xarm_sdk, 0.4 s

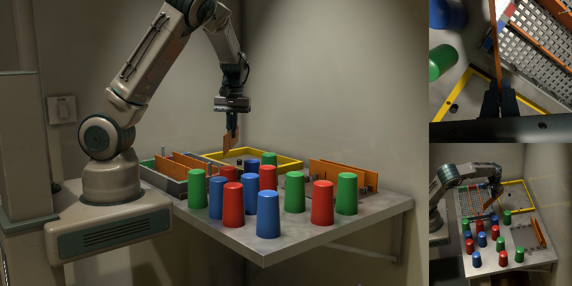R 488 60 158, -3 4 -100, -66 75 5, 3. Base. Camera -288 -1002 413, 54 81 -21, 83 -56 -3
arm.set_servo_cartesian([487.9, 60.3, 158.2, 177.2, -0.1, -138.7])
arm.set_gripper_position(23)
base.move(0.0, 0.0, 0.0)

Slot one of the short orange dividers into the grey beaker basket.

arm.set_servo_cartesian([433.5, 145.0, 157.7, 176.1, -0.6, -156.4])
arm.set_gripper_position(0)
